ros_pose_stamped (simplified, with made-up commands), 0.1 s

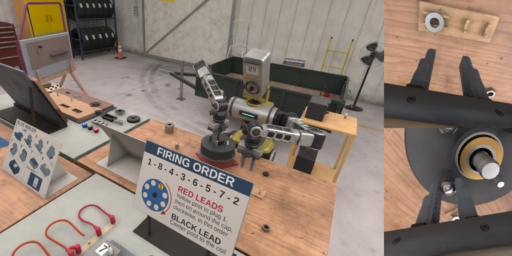R 355 -75 165, 0 0 -100, -94 34 0, 22. L 459 150 150, 0 -1 -100, 2 100 -1, 36. Base. Camera 1434 422 865, -75 -46 -47, -55 83 6
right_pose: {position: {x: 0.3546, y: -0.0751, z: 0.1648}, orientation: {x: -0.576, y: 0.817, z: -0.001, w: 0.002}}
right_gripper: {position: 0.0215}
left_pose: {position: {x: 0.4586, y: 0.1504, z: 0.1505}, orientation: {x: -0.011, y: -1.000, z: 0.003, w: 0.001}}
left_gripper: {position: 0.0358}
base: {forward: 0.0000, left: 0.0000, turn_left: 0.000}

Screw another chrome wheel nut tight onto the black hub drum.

right_pose: {position: {x: 0.3547, y: -0.0751, z: 0.1628}, orientation: {x: -0.580, y: 0.815, z: -0.001, w: -0.002}}
right_gripper: {position: 0.0365}
base: {forward: 0.0002, left: 0.0000, turn_left: 0.000}
